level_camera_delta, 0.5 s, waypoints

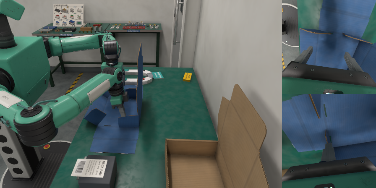R -93 600 783, 17 99 0, 6 -1 100, 0. L -158 556 1004, 0 100 0, 100 0 -6, 98. Base. Camera 687, -1 53 85, 100 1 0

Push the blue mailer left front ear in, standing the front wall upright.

R501501500500500500501 L459524547500500501500 B500500500
